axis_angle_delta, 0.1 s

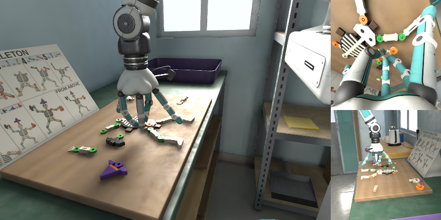R 517 76 75, 0 0 -100, 10 99 0, 11, tips 0 -14 147, 102 -33 139, 8 11 147, -8 11 147, -101 -33 138. Base. Camera 270 527 325, 33 -86 -39, -94 -35 -4

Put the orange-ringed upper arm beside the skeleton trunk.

position: 1.6 -2.2 -0.1; rotation: -0.03 -0.01 -1.00 19.1; gripper: 0.0; thumb: 0.0 0.5 -0.2; index: 0.4 -0.1 -0.3; middle: -0.2 -0.3 -0.2; ring: 0.2 -0.4 -0.2; little: 0.0 0.0 0.0
base: 0.0 0.0 0.0
